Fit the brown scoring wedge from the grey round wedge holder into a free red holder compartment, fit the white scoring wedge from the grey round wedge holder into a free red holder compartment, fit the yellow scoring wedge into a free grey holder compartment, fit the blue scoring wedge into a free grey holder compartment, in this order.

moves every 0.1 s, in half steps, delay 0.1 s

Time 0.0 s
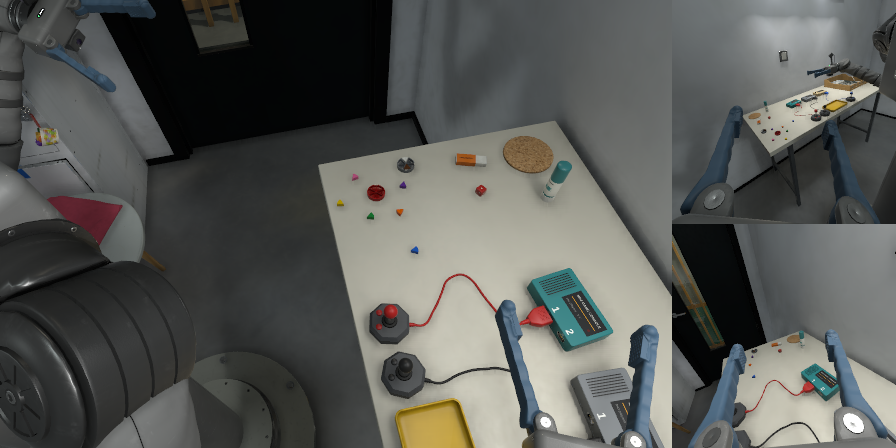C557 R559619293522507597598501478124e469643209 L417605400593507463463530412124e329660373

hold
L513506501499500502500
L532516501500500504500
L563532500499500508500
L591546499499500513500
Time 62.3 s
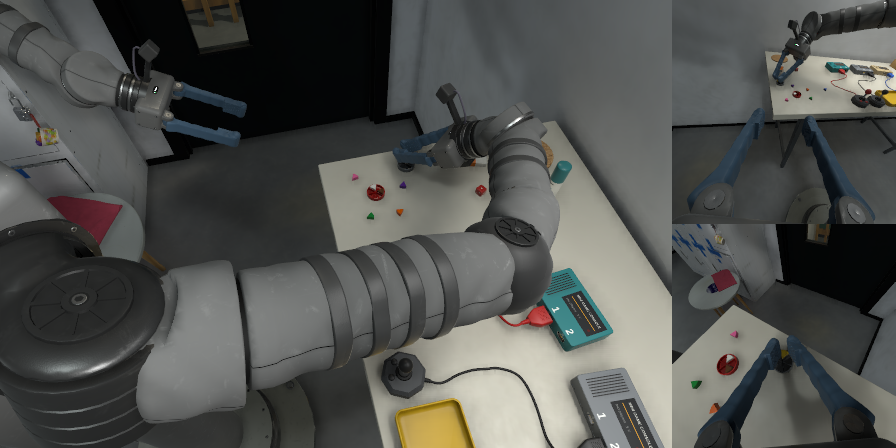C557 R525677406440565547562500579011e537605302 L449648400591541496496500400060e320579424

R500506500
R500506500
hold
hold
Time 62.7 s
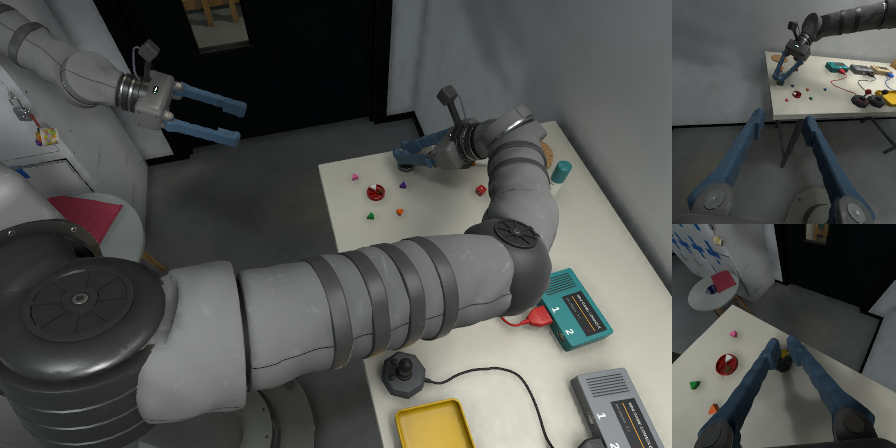C557 R525677406440564548562500578011e537606302 L449648400591541497496500400060e320579424

hold
R500500500500500500505
hold
hold
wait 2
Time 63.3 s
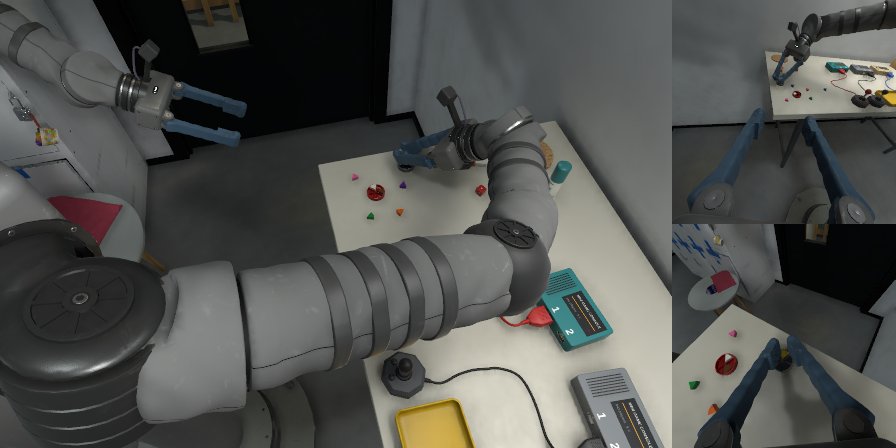C557 R525678406440564548562500578014e537606302 L449648400591541497496500400060e320579424

hold
hold
R500494500
R500488496501500498500
R499480476501496498500
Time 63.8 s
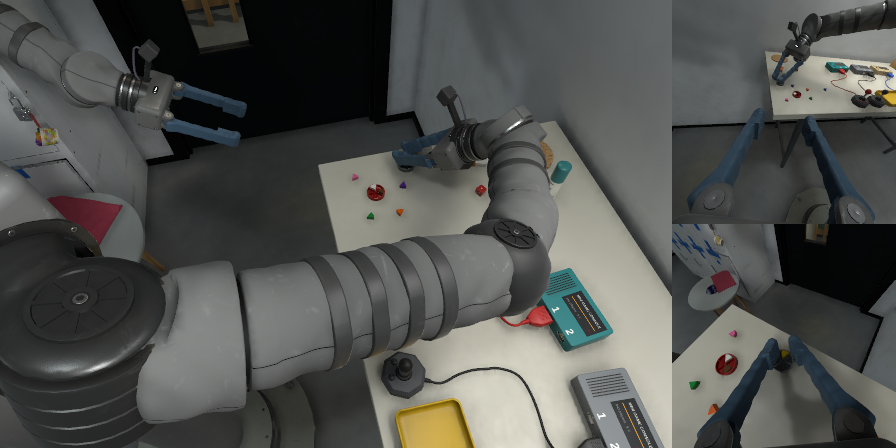C557 R525677406440564548562500578016e537605301 L449648400591541496496500400060e320579424

R500474448500492500500
R501466416500486500500
R500460392502480501500
R498464376500476500500e525462411
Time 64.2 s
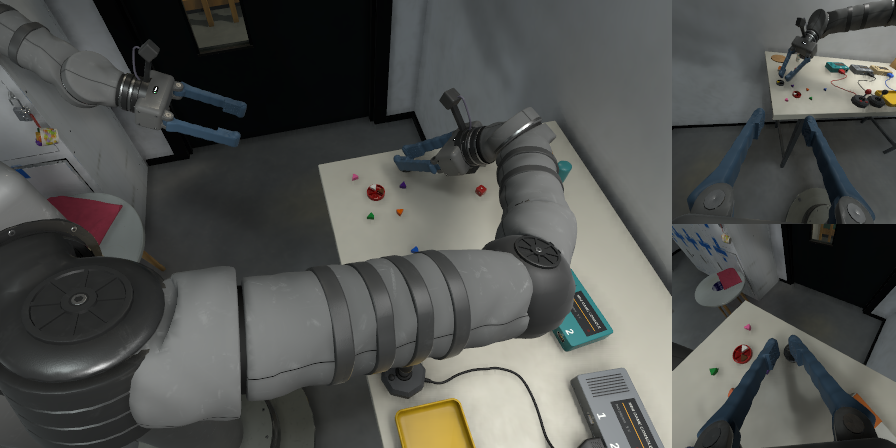C557 R525672395438565544558499582016e541601291 L449648400591541496496500400060e320579424

R498474367499474502500e519464413
R496490364499474502500
R497506362499474502500
R498522365499474502500
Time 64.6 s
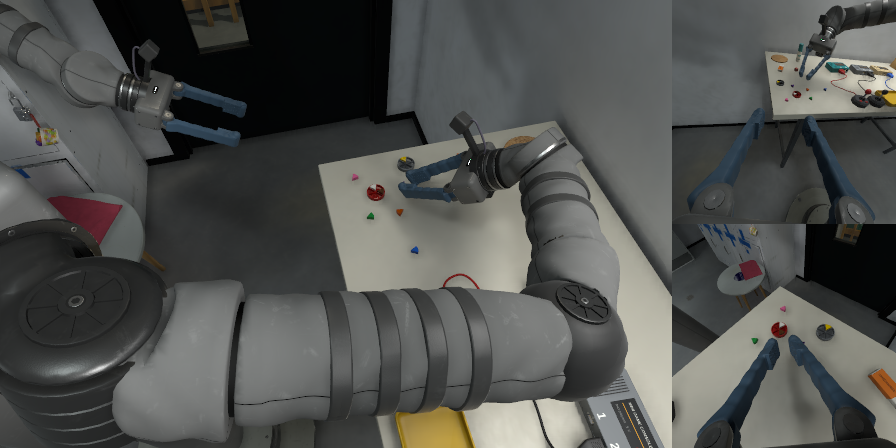C557 R525670373433565536546499589016e544597276 L449648400591541496496500400060e320579424

R499532369499474502500
R498534391499478502500
R498530417499482502500
R498518449
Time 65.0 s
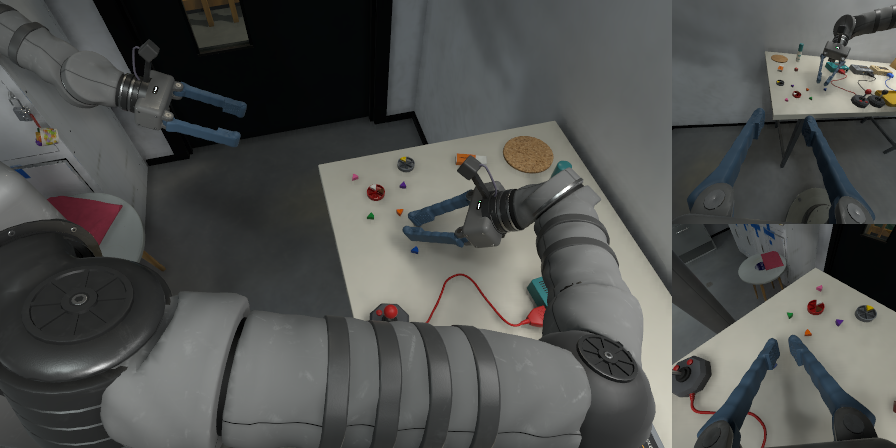C557 R525674355429564528535499594016e544596267 L449648400591541496496500400060e320579424

hold
hold
hold
hold
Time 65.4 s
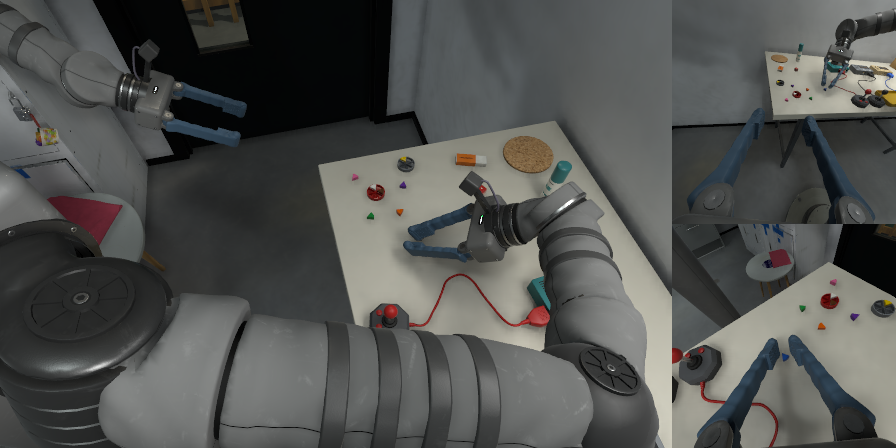C557 R525676352428564526533499594016e544596266 L449648400591541497496500400060e320579424

hold
R500500500500500500504
hold
hold
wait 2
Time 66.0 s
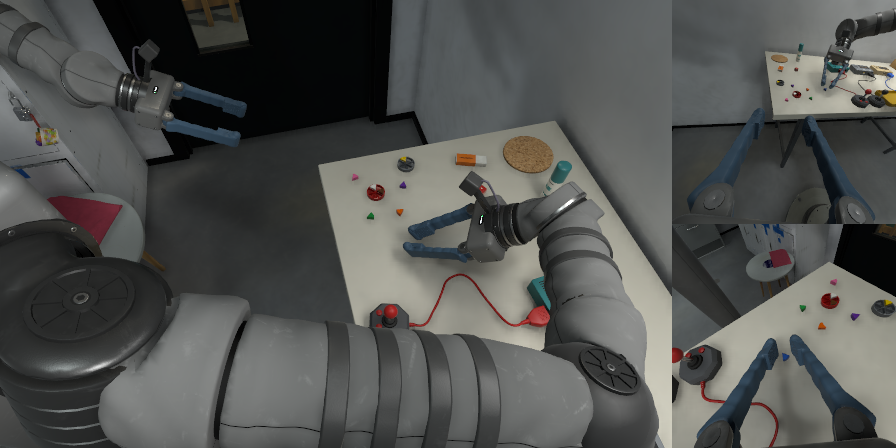C557 R525676351428564525533500594020e544596266 L449648400591541496496500400060e320579424

hold
R500508500498498499500
R500514500498496499500
R500520500
R500520500
R500518500
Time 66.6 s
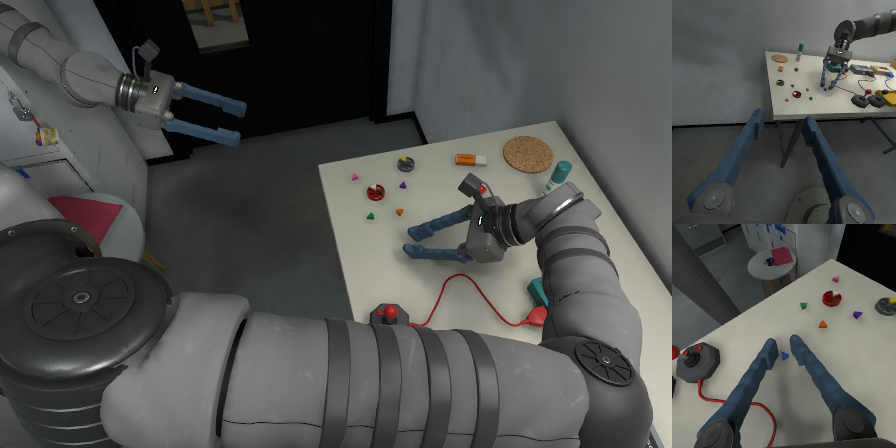C557 R525678351427564524531500595020e544598268 L449648400591541497496500400060e320579424

R500514500
R500510500
hold
hold
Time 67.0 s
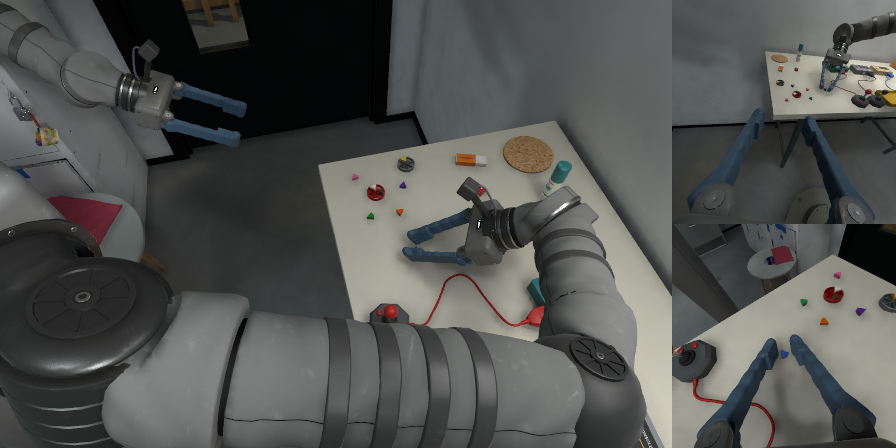C557 R525680352427564524531500595020e544598268 L449648400591541496496500400060e320579424

R500500500
R500496500
hold
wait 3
R500500500500500500489
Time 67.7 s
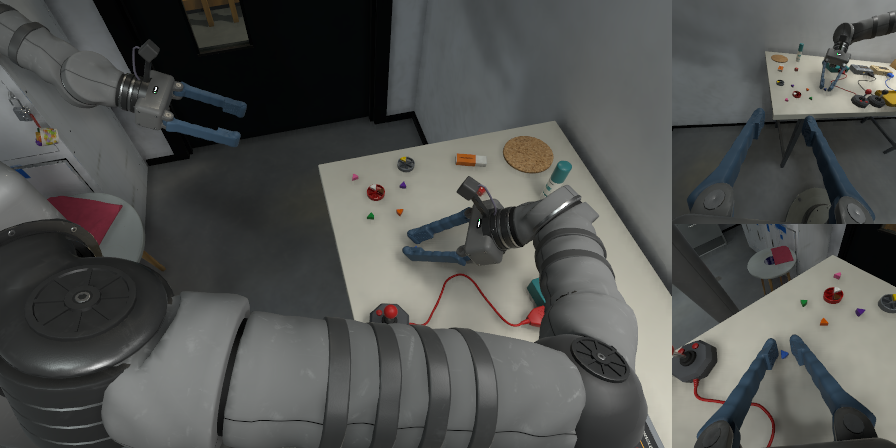C557 R525679352427565524531500595020e544598268 L449648400591541497496500400060e320579424

hold
hold
hold
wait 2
R500500500500500500497
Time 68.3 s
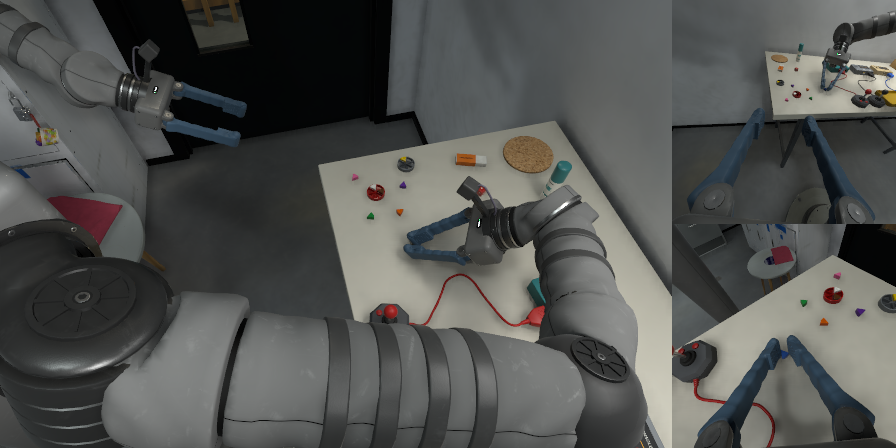C557 R525679352427565524531500595011e544598268 L449648400591541497496500400060e320579424

R500496500
R500492500
R500486500
R500482500502500501500
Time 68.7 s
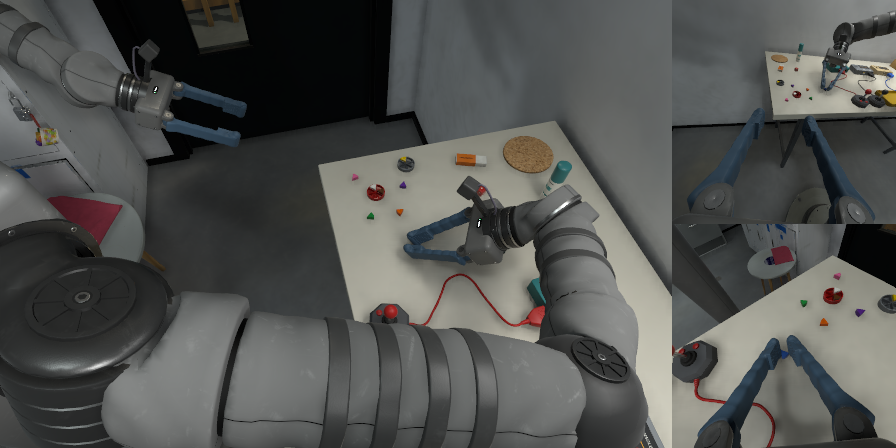C557 R525679352427565524531500595010e544598268 L449648400591541496496500400060e320579424

R500484500
hold
hold
hold
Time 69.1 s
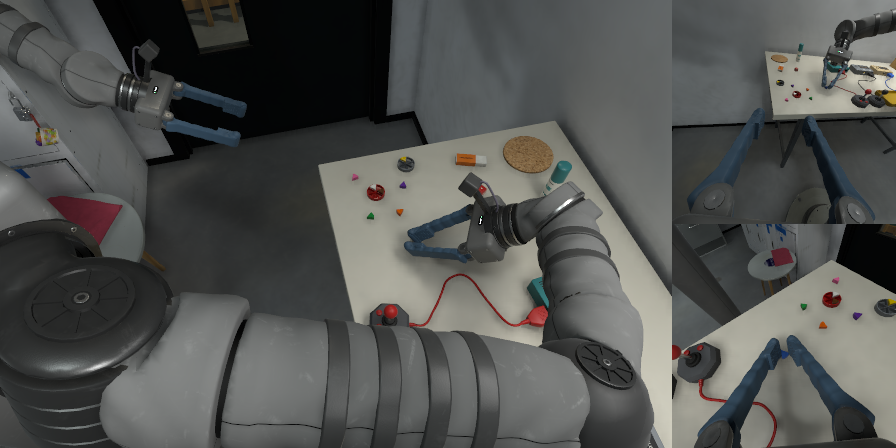C557 R525676351427564524531500595010e544597267 L449648400591541496496500400060e320579424

hold
R501498518500502500500
R503496538498506499500
R504494567498512499500
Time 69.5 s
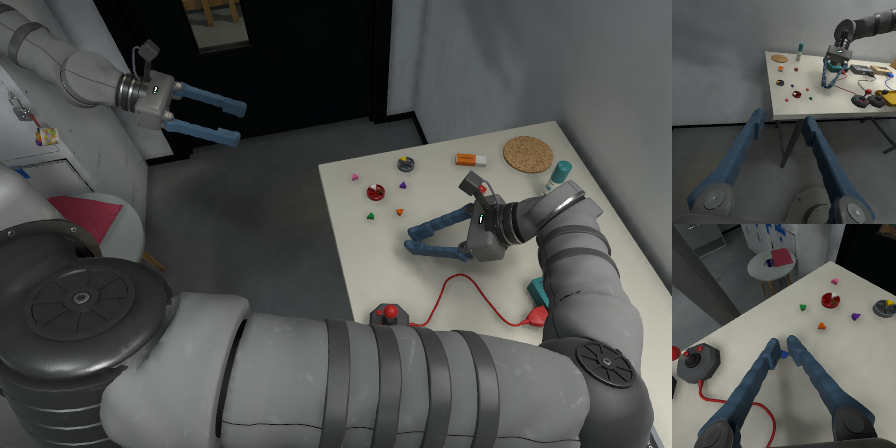C557 R525676354427564525532500595010e544597268 L449648400591541497496500400060e320579424

R506494589498518499500e500506552
R509494603500520500500e499508560
R508494610500522500500e496510566
R509496612501522498500e494512567
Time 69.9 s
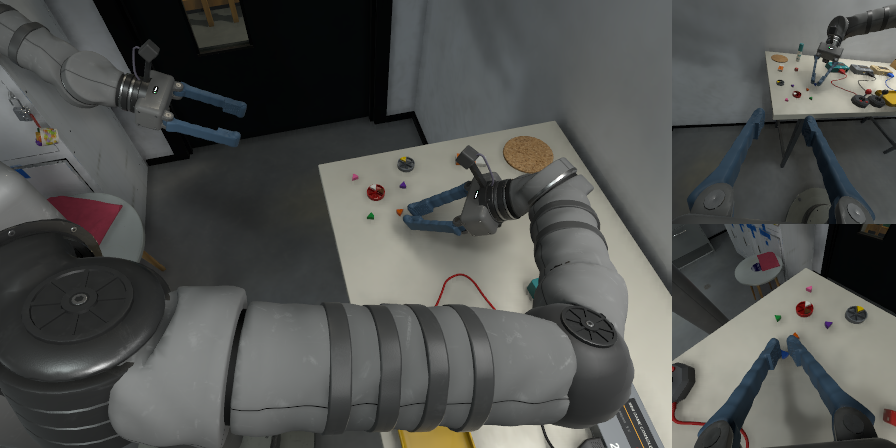C557 R526675369430564531541501591010e543599278 L449648400591541497496500400060e320579424

R509498612501522498500
R509502612501522498500
R507504612501522498500
R507506607501522498500
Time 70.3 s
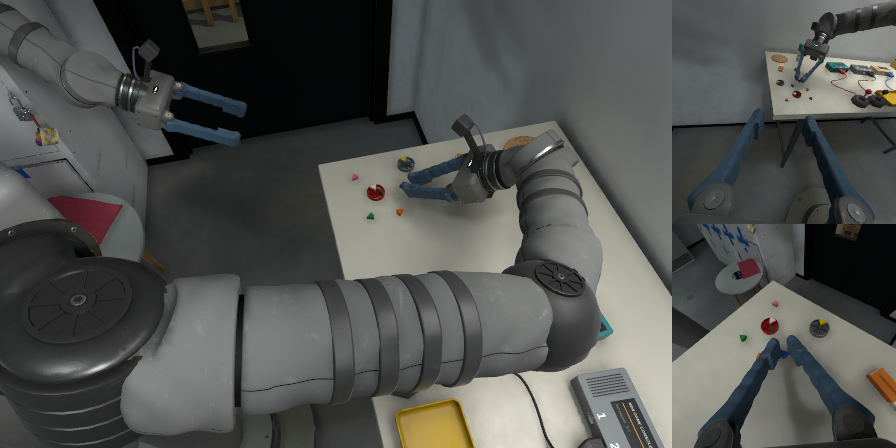C557 R528675387435565539552501586010e541601290 L449648400591541497496500400060e320579424

R506506598500522500500
R507508581500518500500
R506506559501514498500
R502504536
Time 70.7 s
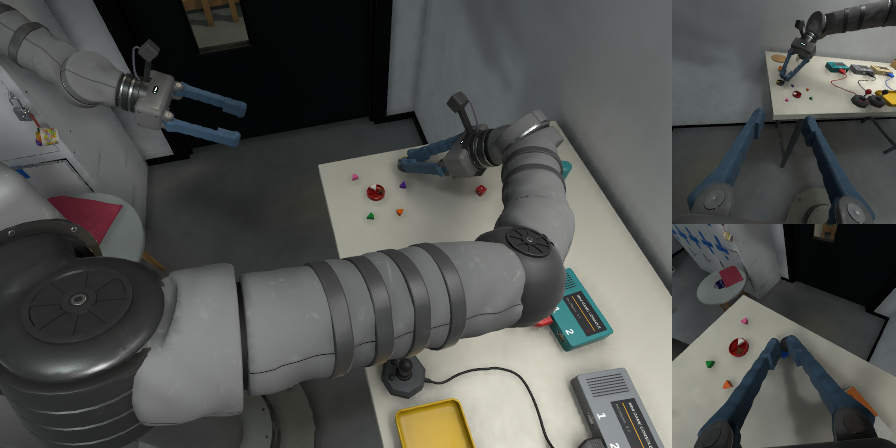C557 R528676400438565545559501581010e539603298 L449648400591541497496500400060e320579424

hold
R501500507
hold
hold
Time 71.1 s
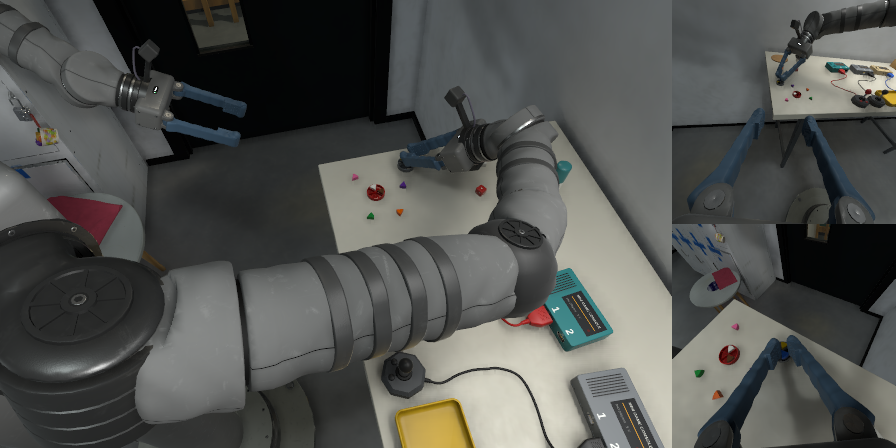C557 R528676403440565547561500579010e538604301 L449648400591541497496500400060e320579424

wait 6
R500502500501500503500
R500504500
R500506500
R500506500
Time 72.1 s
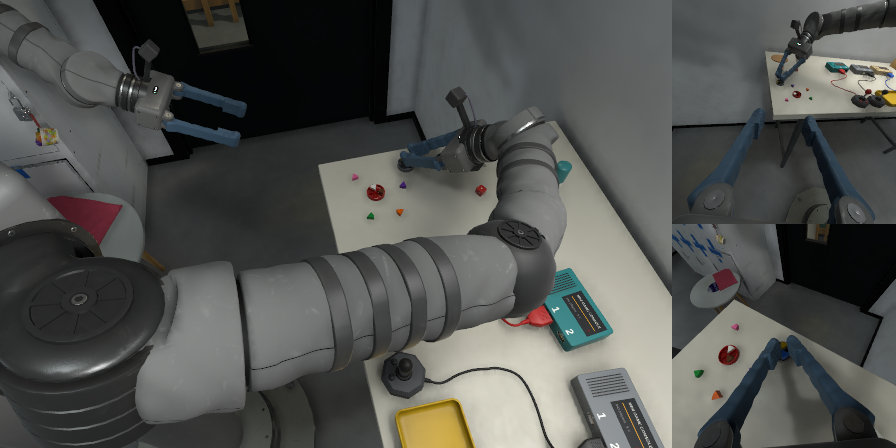C557 R529677403439564547561500579010e538605301 L449648400591541497496500400060e320579424

hold
R500504500
hold
hold
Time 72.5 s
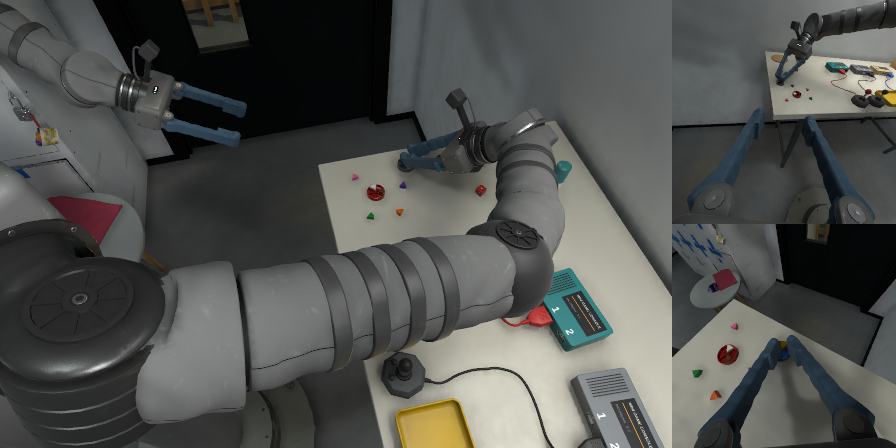C557 R529677403439564547561500579010e537605301 L449648400591541497496500400060e320579424

hold
R499498497
R498496499
R500496500
hold
